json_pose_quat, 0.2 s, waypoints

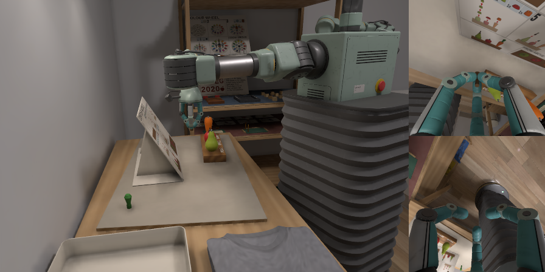R 348 -259 1140, 0 -1 -100, -98 17 0, 35, tips 0 -26 132, 22 13 132, -22 13 133. L 340 444 1010, 0 0 -100, 84 54 0, 3, tips 0 10 146, 8 -4 147, -9 -4 147. Base. Camera -647 893 1306, 85 -43 -30, -46 -89 -3
{"right": {"position": [0.348, -0.259, 1.140], "rotation": [0.000, 0.643, -0.766, 0.003], "gripper": 0.035, "thumb": [0.000, -0.026, 0.132], "index": [0.022, 0.013, 0.132], "middle": [-0.022, 0.013, 0.133]}, "left": {"position": [0.340, 0.444, 1.010], "rotation": [0.001, -0.479, -0.878, -0.001], "gripper": 0.003, "thumb": [0.000, 0.010, 0.146], "index": [0.008, -0.004, 0.147], "middle": [-0.009, -0.004, 0.147]}, "base": [0.000, 0.000, 0.000]}

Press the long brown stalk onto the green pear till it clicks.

{"right": {"position": [0.349, -0.259, 1.140], "thumb": [0.000, -0.025, 0.132], "index": [0.023, 0.012, 0.132]}, "left": {"position": [0.377, 0.383, 1.008], "rotation": [0.002, -0.505, -0.863, 0.000], "gripper": 0.000, "thumb": [0.000, 0.007, 0.145], "index": [0.005, -0.002, 0.145], "middle": [-0.005, -0.002, 0.145]}}
